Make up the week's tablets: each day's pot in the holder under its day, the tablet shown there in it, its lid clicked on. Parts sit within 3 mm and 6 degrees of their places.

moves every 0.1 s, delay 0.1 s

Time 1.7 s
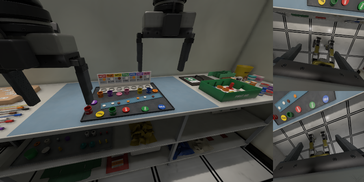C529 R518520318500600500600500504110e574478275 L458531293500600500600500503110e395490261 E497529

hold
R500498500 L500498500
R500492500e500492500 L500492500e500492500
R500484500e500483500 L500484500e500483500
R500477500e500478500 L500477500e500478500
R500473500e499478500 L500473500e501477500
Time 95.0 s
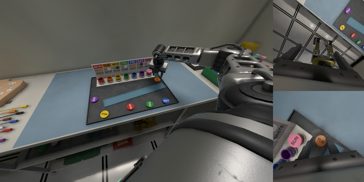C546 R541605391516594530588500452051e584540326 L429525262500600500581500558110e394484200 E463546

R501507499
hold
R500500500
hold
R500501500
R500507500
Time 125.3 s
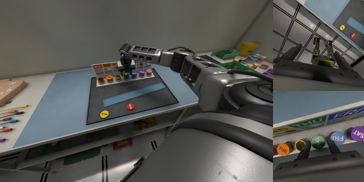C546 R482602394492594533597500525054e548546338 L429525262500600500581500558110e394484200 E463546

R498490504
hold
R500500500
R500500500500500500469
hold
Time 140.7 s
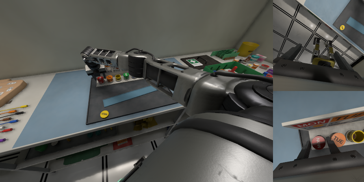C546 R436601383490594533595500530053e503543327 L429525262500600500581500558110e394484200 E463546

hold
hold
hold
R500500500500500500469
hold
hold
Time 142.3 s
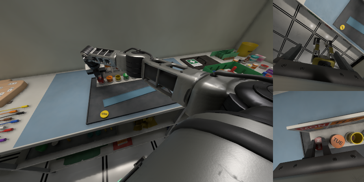C546 R435601384489593534595500530022e501543327 L429525262500600500581500558110e393484201 E463546

R501510499
R501497498
R502492494
R504490486
R509493473500501501500
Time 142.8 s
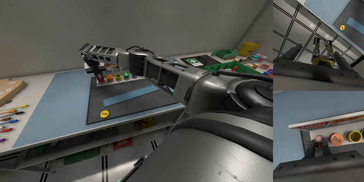C546 R437598380490594533595500530022e506542329 L429525262500600500581500558110e394484200 E463546

R512499462500501500510e533510514
R515503455500501500500
R516504451500501500513
R517506449499502500500
R516507449499502500513
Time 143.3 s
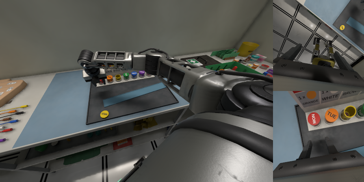C546 R444599357490594533596500528045e522547335 L429525262500600500581500558110e394484200 E463546

R516508449
R516509449499501499504
R516510450
R515510450500501499500
R514511455500501500500
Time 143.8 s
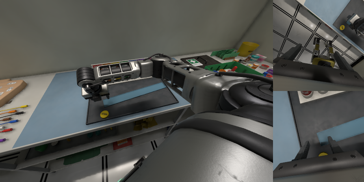C546 R452603329491594533597500526062e525552335 L429525262500600500581500558110e394484200 E463546

R512511462500501500500
R509510473
R504507484
R502505493
hold
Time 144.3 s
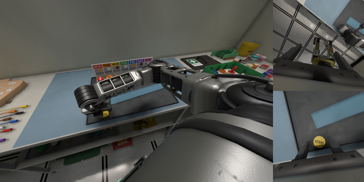C546 R456608317492594534597500525062e524556333 L429525262500600500581500558110e394484200 E463546

hold
hold
R500507500e502507498
R500513499
R500513499
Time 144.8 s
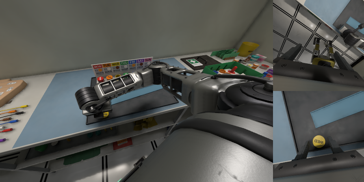C546 R456610317492594533597500525062e524557332 L429525262500600500581500558110e394484200 E463546

R500509500
hold
R500502500
R500501500499501500478
R500500500
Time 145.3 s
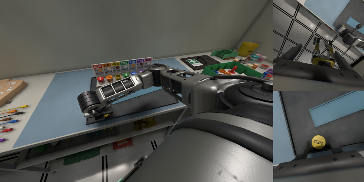C546 R456613316492594533597500525060e525559332 L429525262500600500581500558110e394484200 E463546

R500499500500500500500
hold
R500499501500500500495
R500493503500500500500
R501486507
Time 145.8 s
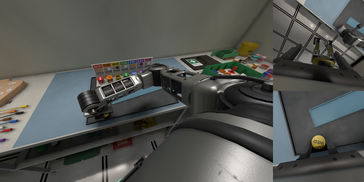C546 R456613317492594533597500524045e525559332 L429525262500600500581500558110e394484200 E463546

R502479519
R504475532
R506476542
R507480546
R506484549
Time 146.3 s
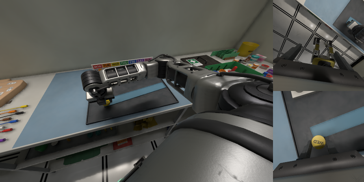C546 R459600334492594533597500525045e532550336 L429525262500600500581500558110e394484200 E463546

R506486550
R507488550
R507490550
R506491551
R507493551
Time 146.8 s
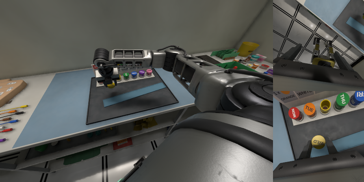C546 R463594361492594532597500525045e539544338 L429525262500600500581500558110e394484200 E463546

R507494551
R507495550
R505497544
R504500536
R503501524
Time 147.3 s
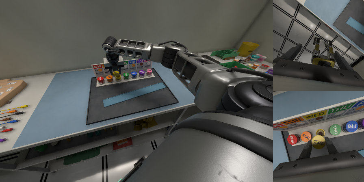C546 R466592386492594532597500525045e537542339 L429525262500600500581500558110e394484200 E463546

R502502514
R501502506
hold
R500501500
hold
R500503500
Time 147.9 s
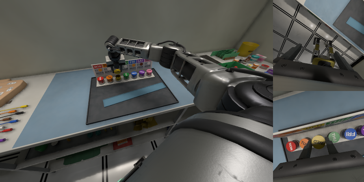C546 R467593390492594533597500525045e536542339 L429525262500600500581500558110e394484200 E463546

R499515499
R499528499
R499525499
R500515499500500500510
R500505500500500500509
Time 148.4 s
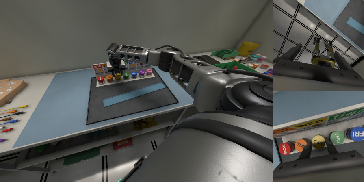C546 R467602389492594533597500525054e535546338 L429525262500600500581500558110e394484200 E463546

hold
R500500500
R500499500
R500493503
R499487505
R498490504
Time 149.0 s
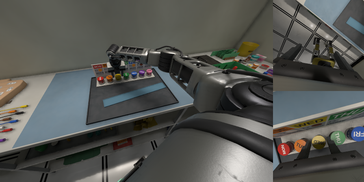C546 R467602390492594533597500524054e535545338 L429525262500600500581500558110e394484200 E463546

R499496501
hold
R500500500
R500500500500500500468
hold
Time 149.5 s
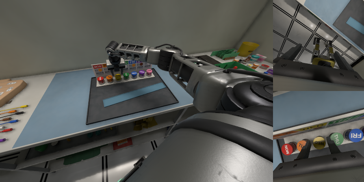C546 R466599391492594533597500524049e534544338 L429525262500600500581500558110e394484200 E463546

hold
hold
R500501500
R500506500
R500512500
R500517500
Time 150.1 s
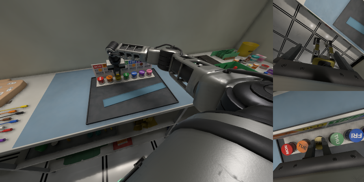C546 R466600391492594533597500525022e534545338 L429525262500600500581500558110e394484200 E463546

R500524500500500500500
R501524500
R501524500
hold
hold
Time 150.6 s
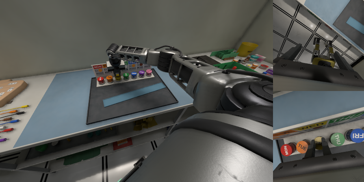C546 R466601392491593535597500524022e534545339 L429525262500600500581500558110e394484201 E463546

R501510500
R501497499
R501489499
R502481496
R505474485
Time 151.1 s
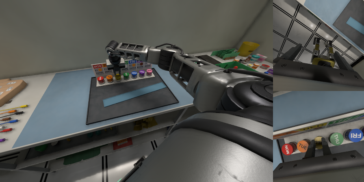C546 R466596390492594533597500525022e535543338 L429525262500600500581500558110e394484200 E463546

R509470475500500500539
R513471466
R515476459500500500540
R516481456499500500540e526499499
R517486455499500500534
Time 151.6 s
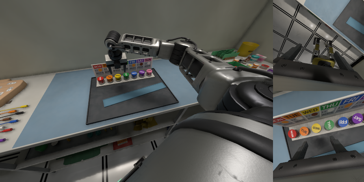C546 R473583371491594533597500525101e548539339 L429525262500600500581500558110e394484200 E463546

R515492459
R512497466
R508501477
R505504487
R502503494
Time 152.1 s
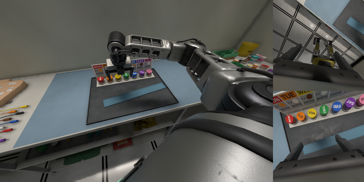C546 R478581356491594533597501525110e554540338 L429526262500600500581500558110e394484200 E463546

hold
hold
R500500500
hold
hold
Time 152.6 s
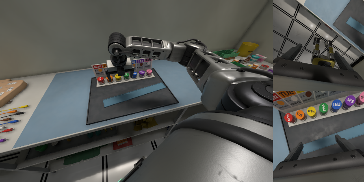C546 R478582355491594533597500525110e555540338 L429526262500600500581500558110e394484200 E463546

hold
hold
hold
hold
hold
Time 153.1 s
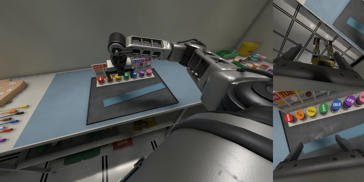C546 R478582355491594533597500525110e555540338 L429526262500600500581500558110e394484200 E463546

done
